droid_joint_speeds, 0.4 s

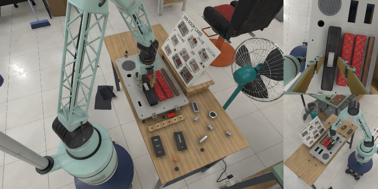R joints 63 22 133 0 24 -63, 265 -468 92, 0 0 -100, 0 -100 0, 62. Torso joints 30. Base. Camera -403 -177 1036, 53 -20 -82, -36 -93 0

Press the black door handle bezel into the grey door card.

[0.26, -0.18, 0.00, 0.02, 0.18, -0.22, 0.58, 0.000, 0.000, 0.000, 0.000]
